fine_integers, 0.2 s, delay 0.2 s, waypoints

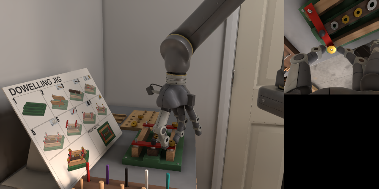R 515 19 943, 3 -1 -100, -81 -59 -2, 32, tips 0 -29 176, 30 113 166, 0 26 178, -30 112 167. Base. Camera 743 673 1243, -20 -95 -23, -98 20 2
51485,1901,94346,-27952,14282,-504,3231,0,-2918,17572,3034,11291,16639,0,2643,17804,-3034,11204,16680,0,0,0

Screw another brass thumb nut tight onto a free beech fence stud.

51485,1901,95346,-28039,14216,-586,3317,0,-2974,17565,3034,12391,15839,0,2681,17799,-3034,12422,15705,23,-2,-1
